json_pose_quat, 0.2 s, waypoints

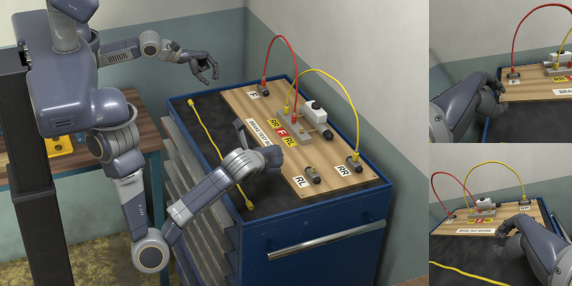R 497 -145 88, 10 78 -61, 99 -10 2, 21, tips 15 29 125, 24 65 126, 6 65 126, -10 41 65, -22 39 59. L 514 307 87, 38 -39 -84, -91 -32 -27, 21, tips 15 -29 124, 24 -65 125, 6 -65 125, -10 -40 66, -21 -39 60. Base. Camera -105 -1406 1124, 28 76 -58, 94 -35 -1
{"right": {"position": [0.497, -0.145, 0.088], "rotation": [0.287, -0.664, -0.605, -0.334], "gripper": 0.021, "thumb": [0.015, 0.029, 0.125], "index": [0.024, 0.065, 0.126], "middle": [0.006, 0.065, 0.126], "ring": [-0.010, 0.041, 0.065], "little": [-0.022, 0.039, 0.059]}, "left": {"position": [0.514, 0.307, 0.087], "rotation": [0.041, 0.762, -0.581, 0.283], "gripper": 0.021, "thumb": [0.015, -0.029, 0.124], "index": [0.024, -0.065, 0.125], "middle": [0.006, -0.065, 0.125], "ring": [-0.010, -0.040, 0.066], "little": [-0.021, -0.039, 0.060]}, "base": [0.000, 0.000, 0.000]}

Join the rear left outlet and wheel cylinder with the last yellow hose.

{"right": {"position": [0.482, -0.165, 0.086], "rotation": [0.243, -0.682, -0.632, -0.276], "thumb": [0.015, 0.029, 0.124], "middle": [0.007, 0.065, 0.126], "little": [-0.021, 0.039, 0.058]}, "left": {"position": [0.500, 0.306, 0.086], "rotation": [0.031, 0.757, -0.608, 0.236], "thumb": [0.015, -0.028, 0.125], "index": [0.024, -0.064, 0.125], "little": [-0.022, -0.039, 0.059]}}
